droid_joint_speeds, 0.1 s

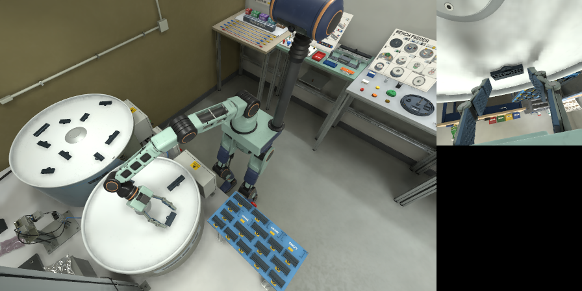R joints 6 71 -14 46 50 95 46, 627 56 32, -25 67 -70, -94 -35 0, 75. Torso joints 425. Base. Camera 657 446 1011, -40 -41 -82, -70 72 -3

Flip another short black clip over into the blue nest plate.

[-0.01, 0.02, 0.01, -0.01, 0.00, -0.02, 0.00, 0.45, 0.000, 0.000, 0.000, 0.00]
